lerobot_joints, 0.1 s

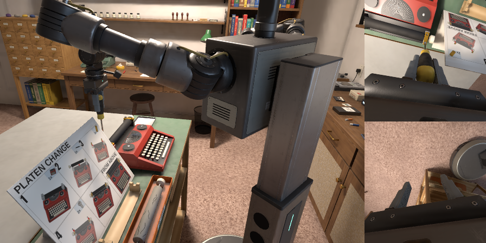R joints 113 64 -121 101 -78 8 55, 467 -495 1021, 0 0 -100, -94 34 0, 68. L joints 121 47 -123 105 -75 17 7, 504 377 1085, 0 0 -100, -67 74 0, 29. Torso joints 805. Base. Camera -406 723 1472, 68 -59 -44, -65 -76 2
{"right_j1.pos": 112.7, "right_j2.pos": 63.6, "right_j3.pos": -120.8, "right_j4.pos": 100.6, "right_j5.pos": -77.9, "right_j6.pos": 7.9, "right_j7.pos": 55.3, "right_grip.pos": 62, "left_j1.pos": 120.6, "left_j2.pos": 46.9, "left_j3.pos": -123.5, "left_j4.pos": 105.3, "left_j5.pos": -74.9, "left_j6.pos": 17.1, "left_j7.pos": 6.8, "left_grip.pos": 26, "t1.pos": 804.8, "forward.pos": 0.0, "left.pos": 0.0, "turn_left.pos": 0.0}

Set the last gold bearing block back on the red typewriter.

{"right_j1.pos": 112.6, "right_j2.pos": 63.6, "right_j3.pos": -120.8, "right_j4.pos": 100.6, "right_j5.pos": -77.8, "right_j6.pos": 7.9, "right_j7.pos": 55.3, "right_grip.pos": 62, "left_j1.pos": 120.6, "left_j2.pos": 46.9, "left_j3.pos": -123.5, "left_j4.pos": 105.4, "left_j5.pos": -74.8, "left_j6.pos": 17.0, "left_j7.pos": 36.4, "left_grip.pos": 0, "t1.pos": 805.4, "forward.pos": 0.0, "left.pos": 0.0, "turn_left.pos": 0.0}
